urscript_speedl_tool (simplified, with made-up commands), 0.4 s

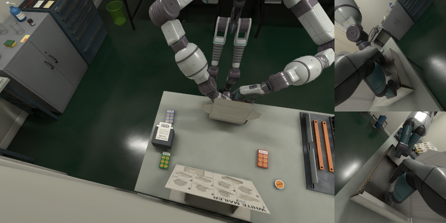R 232 1070 540, -6 97 -23, 96 0 -27, 20, tips 20 29 153, 22 86 154, 9 54 91. L 342 1017 572, -23 94 -26, 95 16 -27, 27, tips 23 -25 133, 25 -90 135, 8 -54 93. Base. Camera 1094, -10 88 47, 99 12 0

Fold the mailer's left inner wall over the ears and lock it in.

right: speedl(in_tool([0.000, 0.000, 0.000, 0.00, 0.00, 0.00]), a=5)
right: rq_move(203)
right: set_thumb([0.000, 0.000, 0.000])
right: set_index([0.000, 0.000, 0.000])
right: set_middle([0.000, 0.000, 0.000])
left: speedl(in_tool([-0.017, -0.010, -0.053, 0.00, 0.00, 0.00]), a=5)
left: rq_move(195)
left: set_thumb([0.004, -0.001, 0.002])
left: set_index([0.000, 0.000, 0.000])
left: set_middle([0.000, 0.000, 0.000])
set_base([0.000, 0.000, 0.000])
